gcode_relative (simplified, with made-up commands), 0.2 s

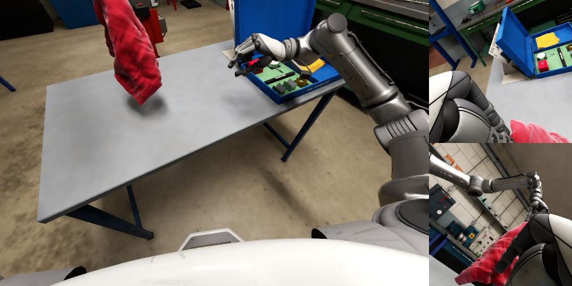R 596 -141 999, 8 79 -61, -7 61 79, 11, tips 15 31 134, 16 70 135, 7 47 80, -11 43 71. L 687 190 1233, -9 -8 -99, -72 70 0, 0, tips 17 -43 135, 18 -57 136, 7 -48 68, -11 -46 60. Base. Head -8 54. Camera 128 -10 1270, 58 -8 -81, -14 -99 0

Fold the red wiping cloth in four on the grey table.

T1 G91 G1 X0.0 Y0.0 Z0.0 A0.0 B0.0 C0.0 S11.0
